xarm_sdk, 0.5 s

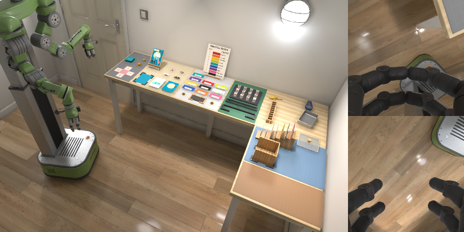R 407 -384 166, 0 0 -100, -43 90 0, 64, tips 18 -40 147, 18 40 146, -18 40 146, -18 -39 147. L 185 474 137, 0 0 -100, 69 -73 0, 0, tips 18 8 131, 18 -5 131, -18 -6 131, -18 6 132. Base. Camera 1116 -1447 1301, -7 73 -68, 99 12 3
right.set_servo_cartesian([406.8, -383.9, 165.7, -180.0, 0.2, -154.6])
right.set_gripper_position(430)
right.move_thumb(18.4, -39.7, 146.8)
right.move_index(18.4, 40.1, 146.5)
right.move_middle(-18.4, 40.1, 146.5)
right.move_ring(-18.4, -39.4, 146.5)
left.set_servo_cartesian([184.8, 474.5, 136.8, -180.0, 0.1, 43.4])
left.set_gripper_position(0)
left.move_thumb(18.4, 7.8, 130.8)
left.move_index(18.4, -4.8, 131.0)
left.move_middle(-18.4, -6.2, 131.4)
left.move_ring(-18.4, 5.9, 131.7)
base.move(0.0, 0.0, 0.0)

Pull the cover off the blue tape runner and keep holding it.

right.set_servo_cartesian([407.5, -384.8, 165.0, -180.0, 0.2, -154.6])
right.set_gripper_position(431)
right.move_thumb(18.4, -39.9, 146.8)
right.move_index(18.4, 40.4, 146.5)
right.move_middle(-18.4, 40.5, 146.5)
right.move_ring(-18.4, -39.8, 146.5)
left.set_servo_cartesian([185.4, 473.6, 137.1, -179.9, 0.1, 43.4])
left.set_gripper_position(3)
left.move_thumb(18.4, 5.7, 129.4)
left.move_index(18.4, -0.7, 128.9)
left.move_middle(-18.4, -0.7, 128.8)
left.move_ring(-18.4, 1.3, 128.8)
base.move(145.9, -67.8, 7.3)
